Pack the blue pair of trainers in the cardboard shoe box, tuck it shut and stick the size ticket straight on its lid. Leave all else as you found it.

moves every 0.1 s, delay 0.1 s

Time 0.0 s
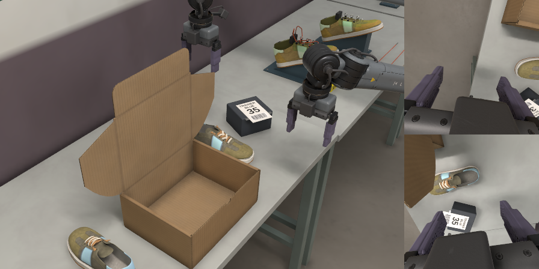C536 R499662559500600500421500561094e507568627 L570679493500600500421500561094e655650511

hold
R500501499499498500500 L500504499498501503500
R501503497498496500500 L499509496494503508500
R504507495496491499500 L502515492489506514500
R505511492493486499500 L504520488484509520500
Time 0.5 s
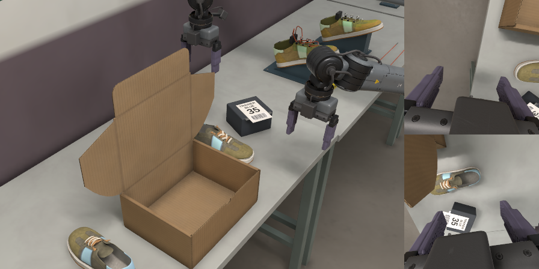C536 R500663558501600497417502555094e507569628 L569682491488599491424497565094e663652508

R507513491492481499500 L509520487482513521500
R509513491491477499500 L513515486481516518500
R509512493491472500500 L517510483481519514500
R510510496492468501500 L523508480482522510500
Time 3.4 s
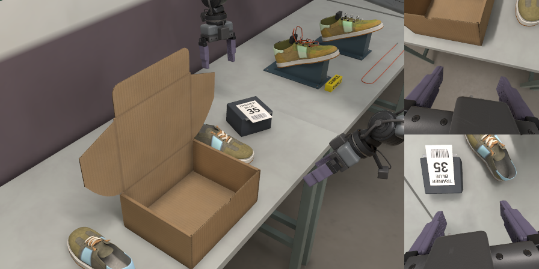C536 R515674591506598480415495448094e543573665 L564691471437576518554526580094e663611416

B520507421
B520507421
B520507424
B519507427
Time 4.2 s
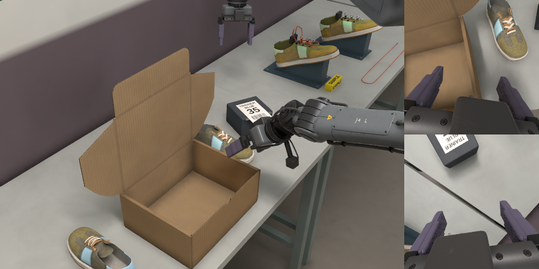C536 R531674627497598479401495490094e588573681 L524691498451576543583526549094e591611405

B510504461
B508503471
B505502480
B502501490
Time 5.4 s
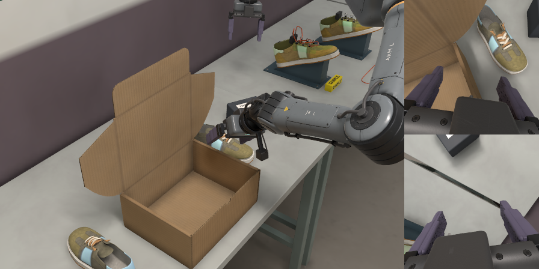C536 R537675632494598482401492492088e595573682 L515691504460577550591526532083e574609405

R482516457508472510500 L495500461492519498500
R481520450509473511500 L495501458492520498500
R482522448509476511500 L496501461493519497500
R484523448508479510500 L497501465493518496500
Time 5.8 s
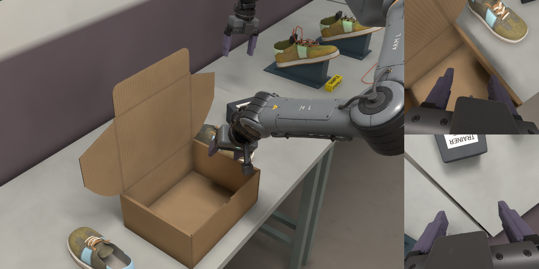C536 R529684611484598491414481453088e570575674 L513691487477584550597525502060e574600401

R485523448508481510500 L496501466493517497500
R486523447508484509500 L497501467493516497500
R487522446508486508500 L498501468493515497500
R488521446509488507500 L497500470493514497500
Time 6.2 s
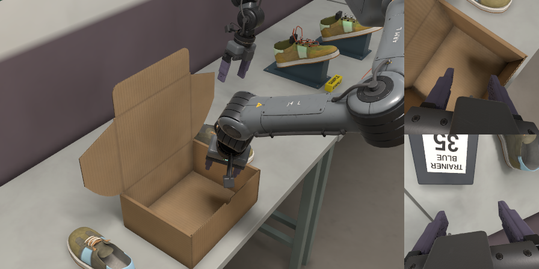C536 R523694588472596497432478430088e546586654 L512692472493589545595520476060e570596401

R490520446510489506500 L496500470493514496500
R490517444511491505500e464526421 L496499469493514496500
R490515444512492503500e472522416 L497499469493514496500
R491511445512493502500e482518416 L498499469493514495500
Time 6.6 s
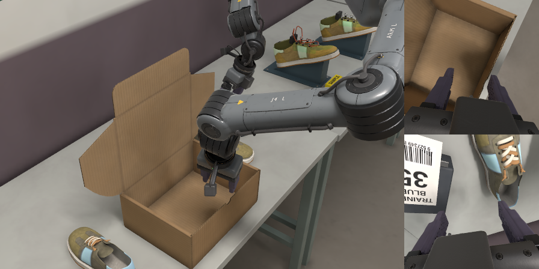C536 R518702563465593508445486418088e530597620 L511691458507593535588511454060e565595403

R492508448512495501500e491512416 L497498472493514495500
R493504460511497500500e498507432 L497498478494511496500
R495501472508498500500e502504454 L498499485496507497500
R497500487504499500500 L500500493498504498500
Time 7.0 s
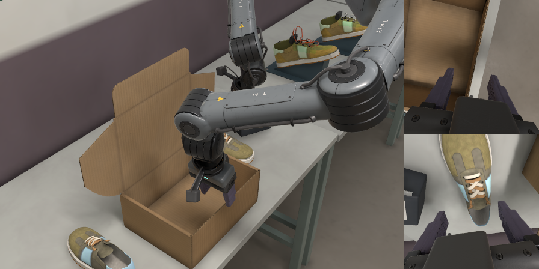C536 R515704545463591521449499414088e529601591 L510690448518595525580501440060e559593407

hold
R500500500
hold
hold
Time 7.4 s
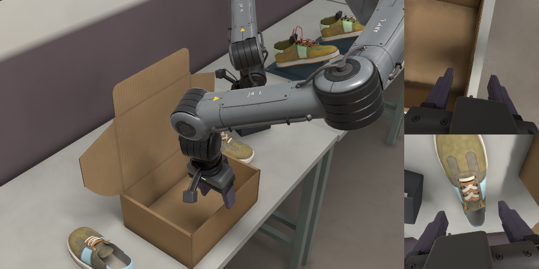C536 R515704544463591521450500414088e529601589 L510690448519595525579500439060e558593407

hold
R498505501500498500500 L501504500
R495511502500497500500 L501510500
R492521504500496500500 L501518501
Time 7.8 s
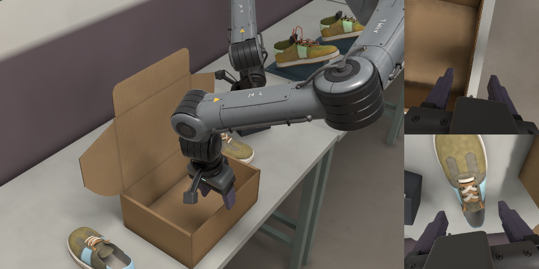C536 R514706544463591521452500412088e529602590 L510692448519595525579500439060e558594407

R489528506500497500500 L501524501
R488531507 L501527500e493509508
R488530506 L500525500
R490523504 L499518500
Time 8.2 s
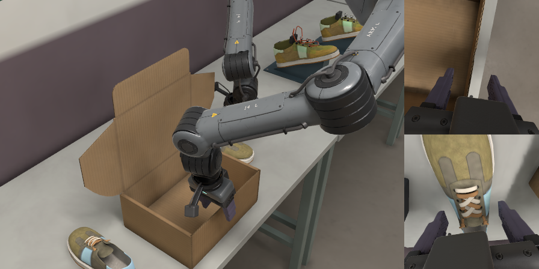C536 R509719547463591520454500411088e531607590 L510703448519595525579500439060e556598411

R494514503 L500512500
R497506502 L501506500
L500502500
hold
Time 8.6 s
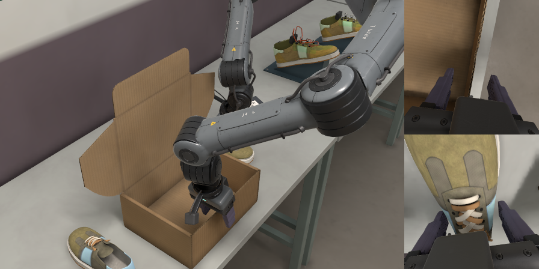C536 R507723548462591520454500411088e532609590 L510707448519595525579500439060e555600412

hold
R500500499500499500460 L500500500500500500460
R500500500500499500460 L500500500500500500460
R500500500500500500460 L500500500500500500460
hold
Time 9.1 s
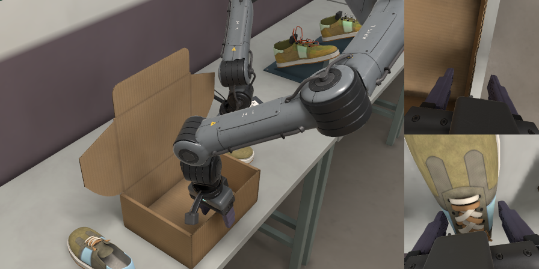C536 R507723548462591519455500411088e532609590 L510707448519595525579500439060e555600412

hold
R500500500500500500460 L500500500500500500460
R501500500500500500460
R500500500500500500490 L500500500
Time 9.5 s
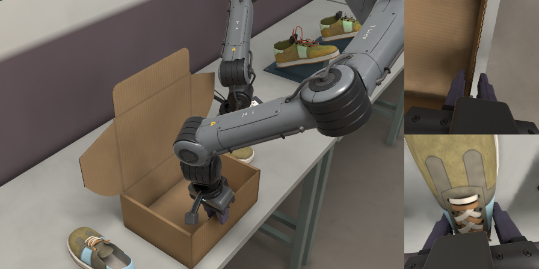C536 R507723548462591519454500411063e532609590 L510707448519595525579500439010e555600412

R500500500500500500490
R500500500500500500490
R500499500500500500490 L500500500500500500497
R500495500500500500490
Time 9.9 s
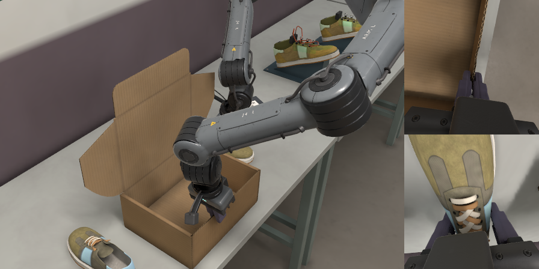C536 R507723548462591519454500411060e532609590 L510707448519595525579500439007e555600412

R501489501
R509476503500499501500
R519464505500497501500e490480515
R521456510500494500500e488473520
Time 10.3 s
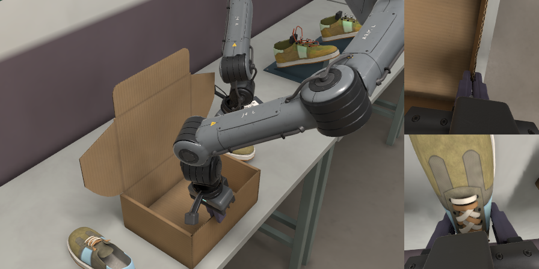C536 R511716549461590519456499410059e530604594 L510707448519595525579500439007e555600412

R519453514500491499500e488469526
R520453517500486499500
R524456517500481499500
R530458515500473499500
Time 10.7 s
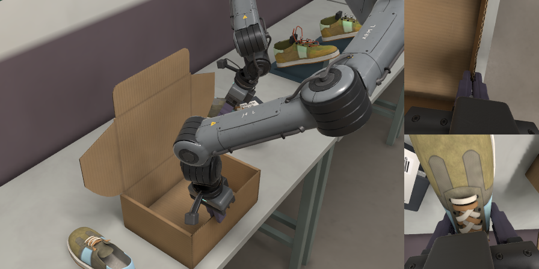C536 R520695555459591511472499404059e525590607 L510707448519595525579500439007e555600412

R532461512500468499500
R527471507500472499500
R518483503501481500500
R509492500501490500500e501492504
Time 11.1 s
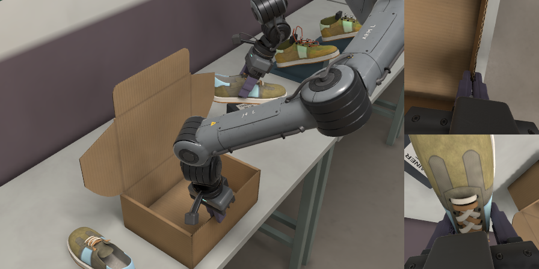C536 R532681559459591494514499401059e526579619 L510707448519595525579500439007e555600412

Re500495499
hold
R500500500
R501500500 L500500501
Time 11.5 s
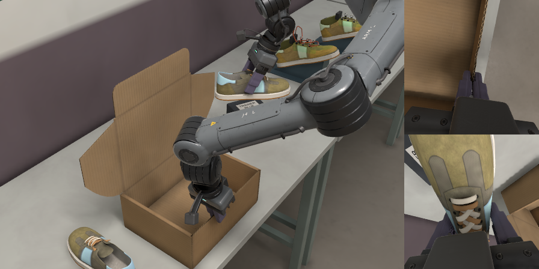C536 R533680559459591492519500402059e526578619 L510707448519595525579500439007e555600412

R502500496500498499500 L502500507500498500500
R503500491500495497500 L505500517500496500500
R501499485500491495500 L509500530500494500500
R497497481500489495500 L511500540500492500500
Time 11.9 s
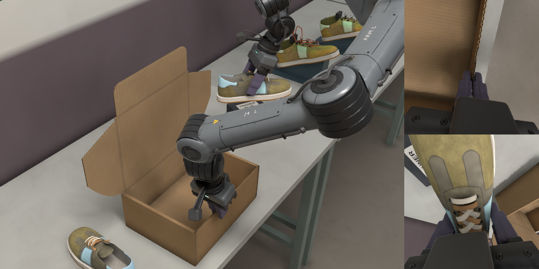C536 R534680555464592489527499404059e526578619 L512707455518595526582500443007e556601411

R490495480500488496500 L512500545500492500500
R483493480500488498500 L513500546500492500500
R479491483500489500500 L513500546500491500500
R479490484500490501500 L512500545500491500500
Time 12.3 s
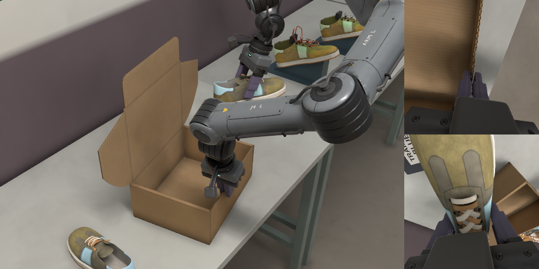C536 R528677547469594483543498410059e525575619 L518707475514595527589500455007e557606414

R479489486499490502500e499487501 L511500546501491500500
R480488487499489503500 L512500546501491500500
R481487489499490503500 L512500546500492500500e491511516
R484488489498491503500 L511500543500493500500
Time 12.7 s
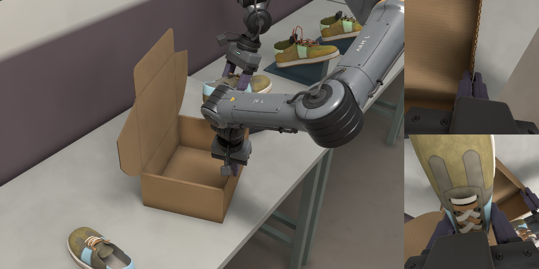C536 R519672541469592478557499418059e525570619 L523707495510595529595500468007e554611419

R487490492498493503500 L507500533500494500500
R492493495499495502500 L505499521501496499500
L503499510
R499499499 L501500503500500500500
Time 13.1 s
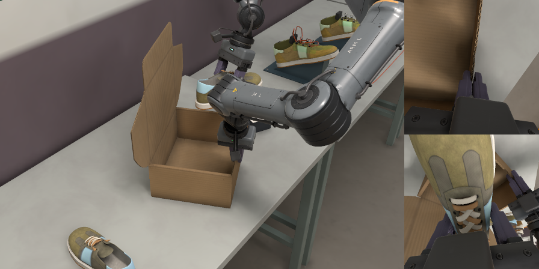C536 R515669538468591473563500423059e526568621 L525707506508595530597500474007e552614424

L500500500
hold
L499500500500500500540
L500500499500499500540
R499499500500499500500 L500500499500497500540
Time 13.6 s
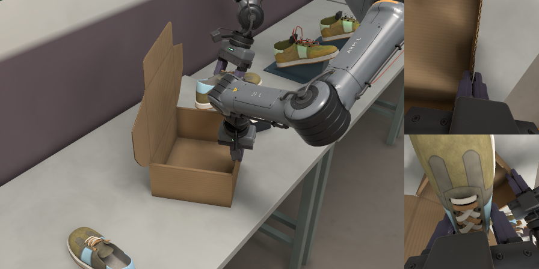C536 R515669538468591473563500423059e526568621 L525707506508595530597500475007e552615424

R498497498500498500500 L500499499500496500540
R496495496500497500500 L500496499500496500540
R492491493501495499500 L500477499500498500540
R490489491501494499500 L498458498501497500539
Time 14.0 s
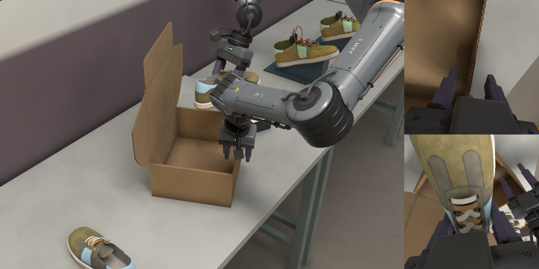C536 R513667536470591472567500426059e526566620 L526702506507595530598500479064e553613422

R489488491500493500500 L484458490506485502500
R490489491500493500500 L473470483511473503500
R492491492500494499500 L468480477513467503500
R493491493500494499500 L464485475513465504500
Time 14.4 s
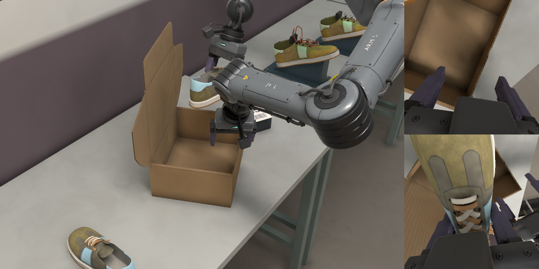C536 R509663532473591469574499433059e526563620 L516688499490590542599504514088e562606410

R492492494500495500500 L463488474513464504500
R493492494501495500500 L463489473513464504500e526489481
R493492494501494500500 L462489471513464505500e522490485
R492492494500495500500 L462489470513464505500
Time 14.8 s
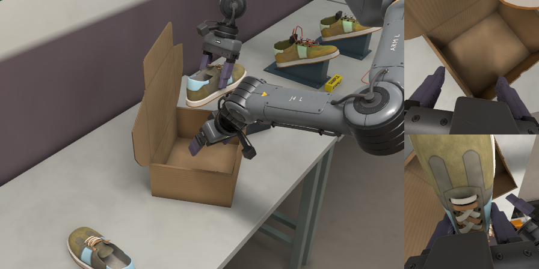C536 R506659530476592468580500440059e525561618 L499683487460580545576502564088e574602402

R493493495500495500500 L463489469513464504500
R493493495500495500500 L464489468513464504500
R493492494500494500500 L464488467513464505500
R493492494500494500500 L465489466513465504500
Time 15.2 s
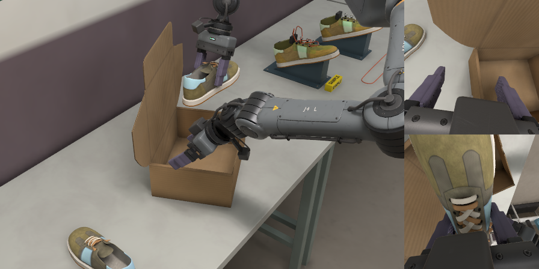C536 R503656527479591466585500447059e525559617 L483677473434569530532489594088e579602400

R493492494499495500500 L466489466513465504500
R493492494499495500500 L467488466514465504500
R492492495500495500500 L470489466514465503500e494510507
R493493494500494500500 L471488466514465503500e491511509
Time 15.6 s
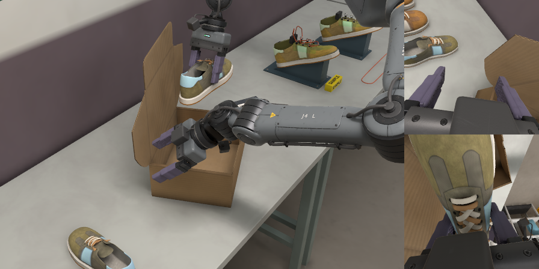C536 R500653524482591463589499454059e525558616 L469673457421562505481469593088e578606402

R493493494500494500500 L471487467515465503500e489513512
R493493495500495500500 L472489469516466502500
R493493495499495500500 L473489471517466500500
R493493495499494500500 L475488472517466499500
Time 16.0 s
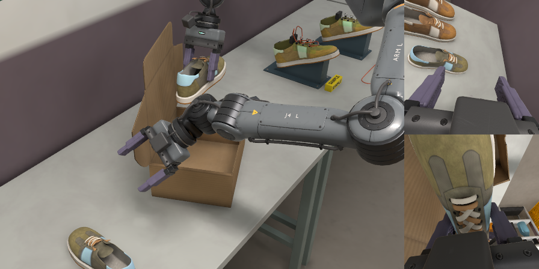C536 R497651522485591461592499461059e525556615 L457667443425562478440448561088e573613409

R493493495500495500500 L477488475518467498500
R494493495500495501500 L479490479519467497500
R494494495500495501500 L482492484519468495500
R493494496500495500500 L485495489520469492500e467523557
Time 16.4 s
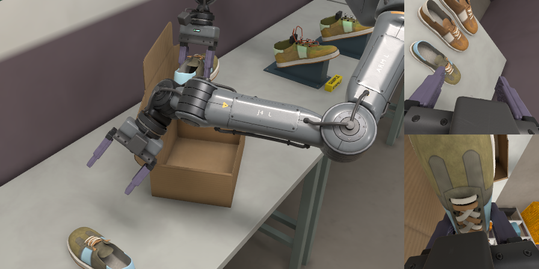C536 R494648520487591460595499469059e525555613 L448663433443574464419442508088e562625426

R493494495500495500500 L489497493521470490500
R494494495500495500500 L492499497522471489500
R495494494500495500500 L494497499522472489500
R495495495500496501500 L496496501521474488500
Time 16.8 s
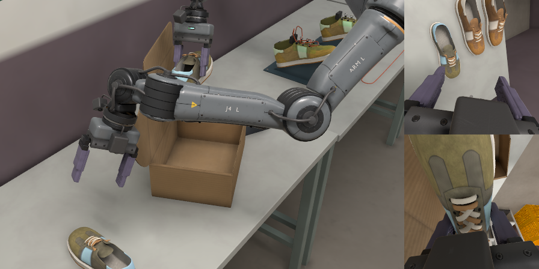C536 R491645517491591459597499477059e525554610 L444662431472592473420462454088e546626448

R496496497500497501500 L499496503517480491500
R497498498500498500500 L500496503511487494500
R499499499 L501499501505494497500
L499499499501498499500
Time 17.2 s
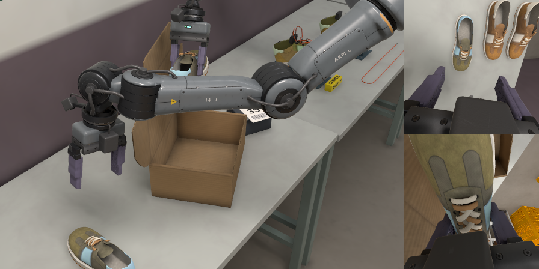C536 R490645516492590458598500480059e525554609 L444661432486598487429481432088e538619453

hold
hold
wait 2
R500501500 L500501500
R500505500e501502498 L500505500e500506500
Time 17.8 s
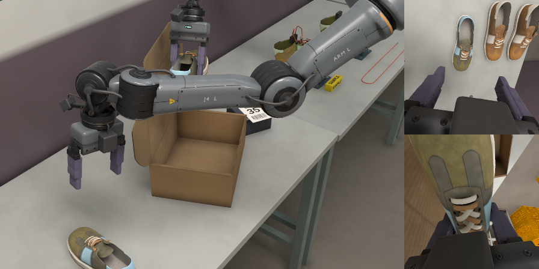C536 R490645516492590458598500480059e525554609 L444661432486598486429481432088e538618453

R500511500e501508498 L500511500e500512500
R500517500e500516499 L500517500e500517500
R500521500e500520499 L500522500e500519499
R500524500e500523499 L500525500e501521499
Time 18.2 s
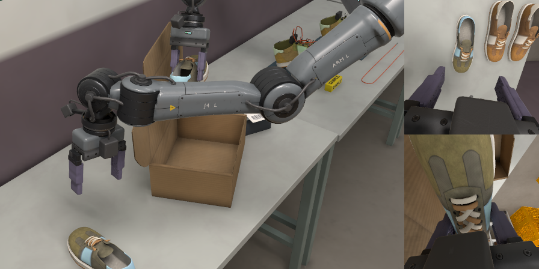C536 R490651516492591458598500480059e525560608 L444667432486598486429481432088e538625453

R500522500e500521499 L500522500e500521500
R500520500e500521499 L500522500e500521500
R500520500e500521500 L499521500e500521500
R500520500e500521500 L500521500e500521500
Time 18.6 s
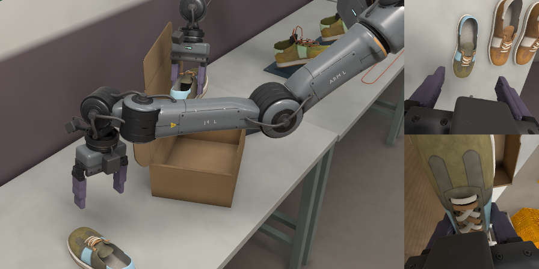C536 R490661516492591458598500480059e525570608 L444678432486598486429481432088e538634452

R500520500e500520500 L500520500e500521500
R500520500e500520500 L500520499e500521500
R500520500e500520500 L500520500e500521500
R500520500e500520499 L500521500e500521500
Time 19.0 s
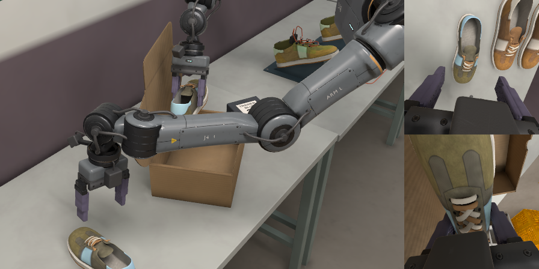C536 R490670516492590458598500480059e525579608 L444687432486598486429481432088e538644452

R500519500e500520500 L500520500e500521500
R500520501e500520500 L500521500e500521500
R500520501e500520500 L500520500e500521500
R500519500e500520499 L500520500e500521500
